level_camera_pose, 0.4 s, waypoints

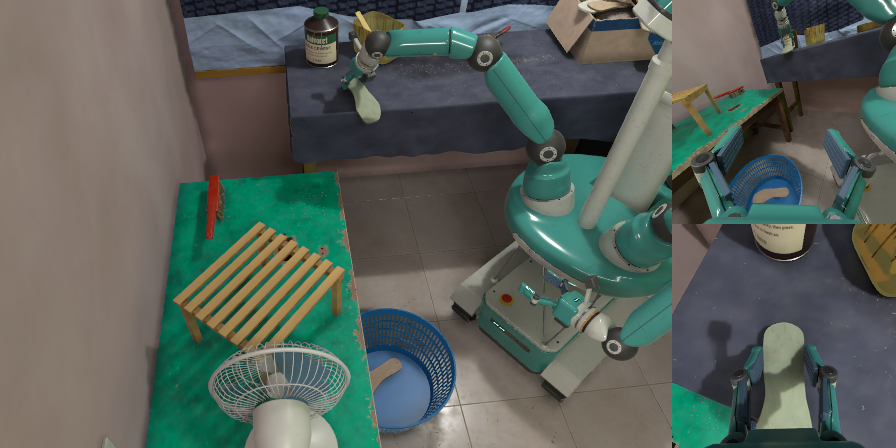R 46 957 1478, -26 83 50, 88 -1 48, 51. L 472 1070 784, -60 7 80, 78 27 56, 96. Camera 1752, -1 74 67, 100 1 0
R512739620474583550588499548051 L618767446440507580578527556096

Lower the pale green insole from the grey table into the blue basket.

R516736582462583540571499570047
